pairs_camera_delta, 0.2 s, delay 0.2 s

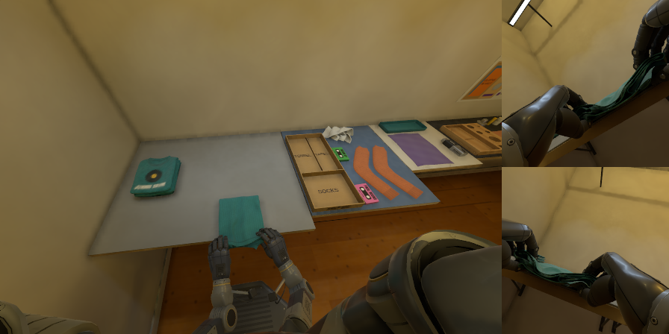R 36 290 701, -59 -22 78, -7 -95 -32, 7, tips 16 37 123, 21 59 124, 4 59 125, -13 56 121, -27 57 109. L -109 306 688, -14 -31 94, 6 95 32, 4, tips 16 -39 123, 21 -58 125, 4 -59 125, -13 -54 121, -27 -56 110. Base. Camera 740, 0 -65 -76

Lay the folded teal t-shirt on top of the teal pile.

R: position x=+0 y=+0 z=+0 rotation rx=+0.1 ry=+0.0 rz=+0.0 grip=-7 thumb thumb_x=+0 thumb_y=+3 thumb_z=-1 index index_x=+0 index_y=-2 index_z=-1 middle middle_x=+0 middle_y=-1 middle_z=-1 ring ring_x=+0 ring_y=-1 ring_z=+0 little little_x=+0 little_y=+0 little_z=+0 | L: position x=+0 y=+0 z=+0 grip=-4 thumb thumb_x=+1 thumb_y=-13 thumb_z=-5 index index_x=-1 index_y=+11 index_z=-4 middle middle_x=+0 middle_y=+5 middle_z=-1 ring ring_x=+0 ring_y=+1 ring_z=+0 little little_x=+0 little_y=+1 little_z=+0 | base forward=+0 left=+0 turn_left=+0.0
